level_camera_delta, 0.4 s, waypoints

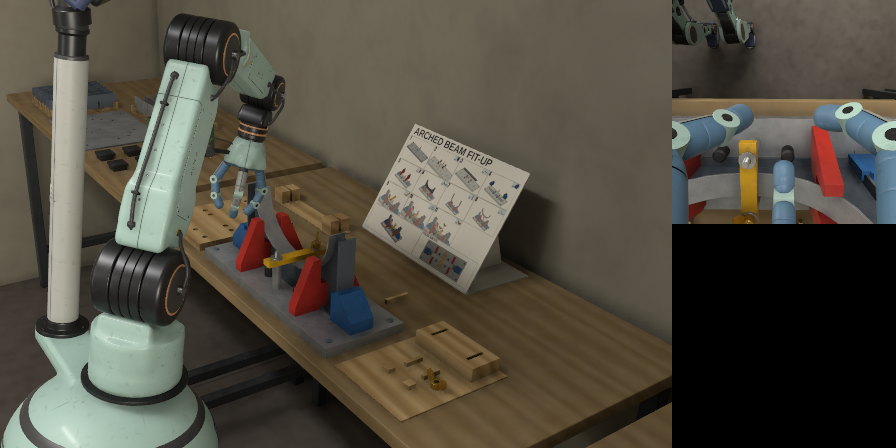R -190 640 1540, -23 96 -16, -10 14 98, 51, tips 0 -34 146, 29 17 146, -29 17 146. Base. Camera 1706, 1 40 92, 100 -4 0

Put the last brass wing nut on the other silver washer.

R501500499501500500501t500500500i501500500m500500500 B519504500
